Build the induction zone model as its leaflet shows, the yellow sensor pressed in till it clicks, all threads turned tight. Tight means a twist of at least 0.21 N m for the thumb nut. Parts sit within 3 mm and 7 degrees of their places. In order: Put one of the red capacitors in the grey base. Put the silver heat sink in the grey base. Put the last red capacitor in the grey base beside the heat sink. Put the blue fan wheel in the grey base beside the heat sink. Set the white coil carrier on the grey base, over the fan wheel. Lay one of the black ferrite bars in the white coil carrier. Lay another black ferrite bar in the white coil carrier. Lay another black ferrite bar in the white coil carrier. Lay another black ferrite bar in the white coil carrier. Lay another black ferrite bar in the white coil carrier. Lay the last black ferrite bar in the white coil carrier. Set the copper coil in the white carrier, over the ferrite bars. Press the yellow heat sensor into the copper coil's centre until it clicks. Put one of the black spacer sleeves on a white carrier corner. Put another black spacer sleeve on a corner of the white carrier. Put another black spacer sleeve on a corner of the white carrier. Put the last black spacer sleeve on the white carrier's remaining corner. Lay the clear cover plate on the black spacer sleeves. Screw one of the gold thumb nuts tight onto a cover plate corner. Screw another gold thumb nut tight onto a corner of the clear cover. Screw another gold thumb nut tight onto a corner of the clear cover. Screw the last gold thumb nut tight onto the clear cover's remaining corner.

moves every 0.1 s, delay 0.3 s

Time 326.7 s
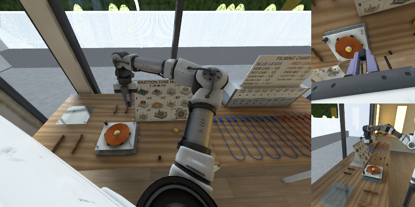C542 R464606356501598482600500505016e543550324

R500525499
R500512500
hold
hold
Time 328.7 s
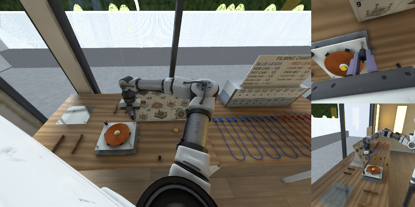C542 R465631356501599483600500505016e544560327

R500505500
R500505500
R500506500
R500506500
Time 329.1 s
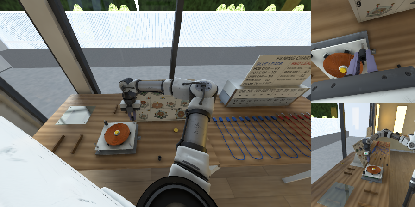C542 R465633356501598483600500505016e544561327

R500505500
R500503500
hold
hold
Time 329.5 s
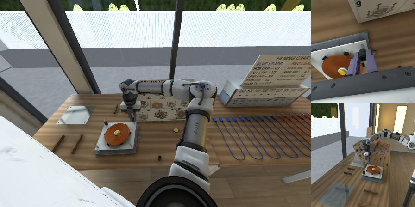C542 R465636356501599483600500505016e544562327

R500501500
R500506500
R500511500
R500513500
R500513500
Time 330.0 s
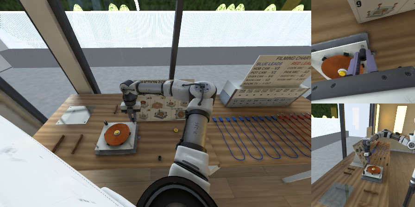C542 R465637356501599483600500505016e544562327

R500509500
R500505500500500500511
R500502500
hold
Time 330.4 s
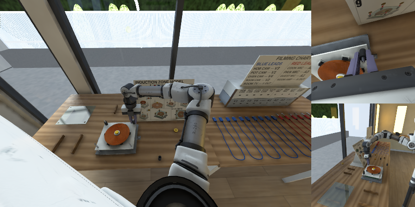C542 R465642356501598483600500505016e543565328

hold
hold
hold
R500498500
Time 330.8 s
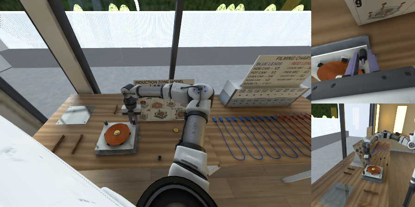C542 R465643356501598483600500505027e543565328

R500492500
R501483500
R504471499
R510464497501498500509
R525472492502495501500
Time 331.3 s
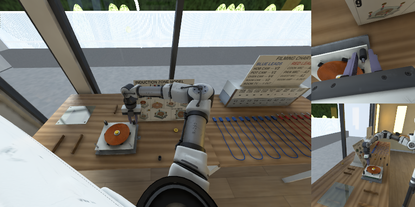C542 R465640356501598483600500505027e544563327

R540487487502493502500
R549501485502491502500
R550509484502490501500
R550512484503491501500e542506467
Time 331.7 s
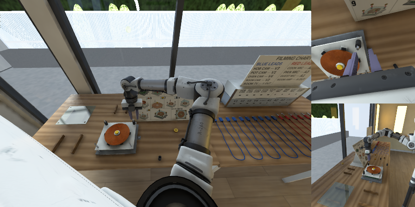C542 R473628354501599485600501510036e554557321

R550512483503491501500e540506464
R550512483503491501500e538506461
R550513484502490501500
R550513484502490501500
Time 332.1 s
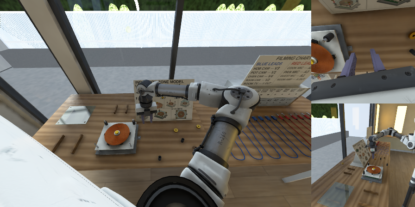C542 R494632347500599489597502523036e573558306

R550512484503491500500
R550512484503491500500
R549512484503491501500
R546511485503491501500
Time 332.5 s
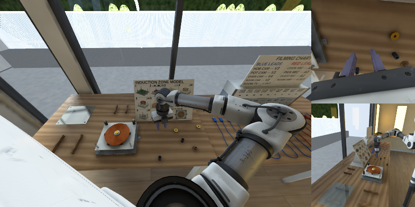C542 R516637340500600494593502537036e587561288

R542510486503492500500
R532508490502494500500
R521505494501496500500
R511503497
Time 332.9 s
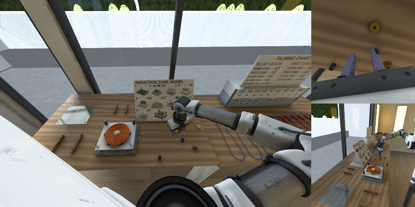C542 R536642334499600499587501549036e595563267

hold
hold
hold
R499506501
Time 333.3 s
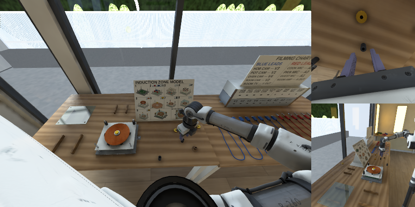C542 R544644331500600500584500554036e597564261

R499513501
R500519501
R500521501
R500520500
